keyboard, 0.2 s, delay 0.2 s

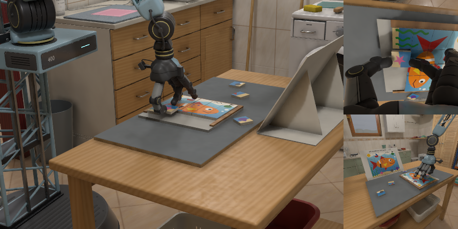R -27 621 1744, 5 100 6, 55 -8 83, 39, tips 0 -32 158, 30 114 165, 0 30 160, -30 114 165. Camera 667, -1 35 94, 100 3 0

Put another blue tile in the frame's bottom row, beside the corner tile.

> f4 x15
